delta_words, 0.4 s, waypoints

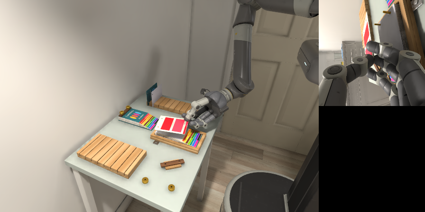R 121 503 702, -85 36 -39, 30 93 20, 0, tips 0 -7 174, 30 -2 173, 0 12 178, -30 -2 173. Base. Camera 599, 0 53 85, 100 1 0

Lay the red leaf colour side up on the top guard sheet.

R right 23 down 10 away 7 tipnear 8 cw 8 tipright 2t500514493i500501500m500481492r500501500 B500500500
